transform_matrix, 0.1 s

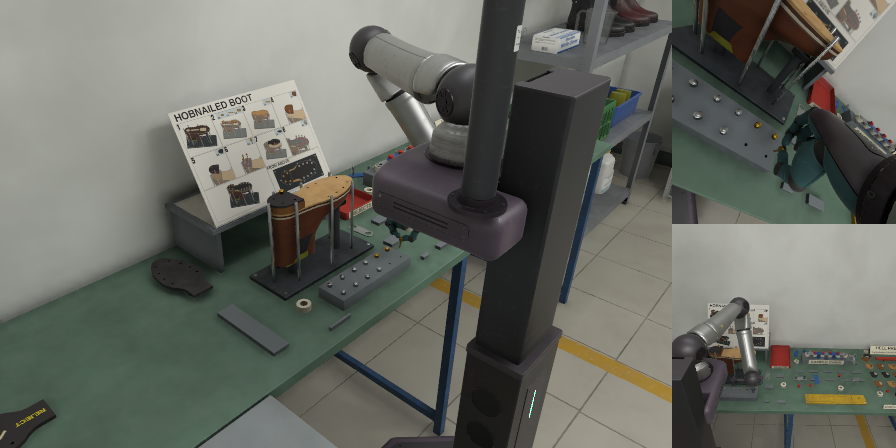R 320 -183 83, 4 0 -100, 100 0 4, 1, tips 17 34 107, 19 56 108, 7 44 66, -10 40 59, -21 40 53. Base. Camera -424 847 846, 60 -63 -49, -73 -69 0
matrix: -0.004 0.999 0.039 0.320 1.000 0.005 -0.004 -0.183 -0.004 0.039 -0.999 0.083; gripper: 0.001; thumb: 0.017 0.034 0.107; index: 0.019 0.056 0.108; middle: 0.007 0.044 0.066; ring: -0.010 0.040 0.059; little: -0.021 0.040 0.053
base: 0.000 0.000 0.000

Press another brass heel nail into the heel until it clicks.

matrix: -0.004 0.999 0.039 0.334 1.000 0.004 -0.001 -0.163 -0.001 0.039 -0.999 0.144; gripper: 0.000; thumb: 0.018 0.038 0.105; index: 0.019 0.052 0.106; middle: 0.007 0.044 0.065; little: -0.021 0.040 0.052
